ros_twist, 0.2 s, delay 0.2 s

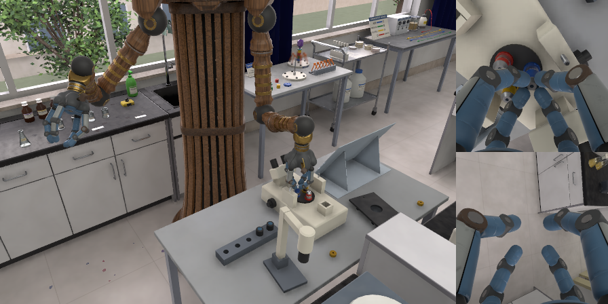R 622 -520 468, 67 -21 -71, -20 -98 10, 50, tips 0 -35 179, 35 0 179, 0 35 179, -35 0 179. L 509 365 154, 0 0 -100, 63 -77 0, 17, tips 0 19 177, 17 0 176, 0 -18 177, -18 0 177. Base. Camera 1730 33 1073, -85 2 -52, 4 100 -2

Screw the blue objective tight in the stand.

right_twist: {linear: {x: -0.002, y: 0.000, z: 0.001}, angular: {x: 0.00, y: 0.00, z: 0.00}}
right_gripper: {position: 0.050}
right_thumb: {thumb_x: 0.000, thumb_y: 0.000, thumb_z: 0.000}
right_index: {index_x: 0.000, index_y: 0.000, index_z: 0.000}
right_middle: {middle_x: 0.000, middle_y: 0.000, middle_z: 0.000}
right_ring: {ring_x: 0.000, ring_y: 0.000, ring_z: 0.000}
left_twist: {linear: {x: -0.001, y: -0.001, z: -0.004}, angular: {x: 0.00, y: 0.01, z: 1.01}}
left_gripper: {position: 0.017}
left_thumb: {thumb_x: 0.000, thumb_y: 0.002, thumb_z: 0.002}
left_index: {index_x: 0.000, index_y: 0.000, index_z: 0.002}
left_middle: {middle_x: 0.001, middle_y: -0.008, middle_z: 0.000}
left_ring: {ring_x: -0.010, ring_y: -0.002, ring_z: -0.001}
cmd_vel: {linear: {x: 0.000, y: 0.000}, angular: {z: 0.00}}
